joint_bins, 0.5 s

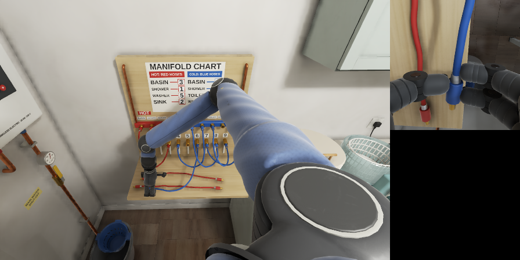R joints 81 49 -119 94 -50 -11 2, 728 -378 57, 8 3 -100, -66 75 -3, 10, tips 0 -17 157, 15 14 160, -15 16 160. Torso joints 947. Base. Head -48 37. Camera 117 -73 976, 53 -59 -60, -74 -67 0

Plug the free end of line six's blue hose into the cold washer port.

142 169 133 173 106 111 192 0 128 128 128 128 128 128 128 128 128 129 128 128 128 128 128
